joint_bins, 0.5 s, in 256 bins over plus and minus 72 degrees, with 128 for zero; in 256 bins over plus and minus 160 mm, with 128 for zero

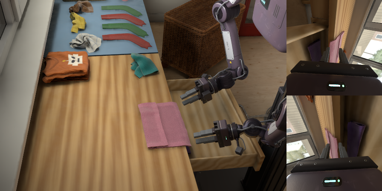R joints 11 31 -120 61 84 -19 -21, 294 -195 781, 92 17 -34, -34 0 -94, 29. L joints 10 10 -122 52 83 -30 -29, 295 36 783, 92 -17 -34, 35 0 94, 30. Torso joints 888. Base. Camera 645 842 1717, -12 -75 -65, -99 13 3

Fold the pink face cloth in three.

119 120 141 109 124 138 134 67 118 119 138 104 123 141 137 68 128 128 128 128
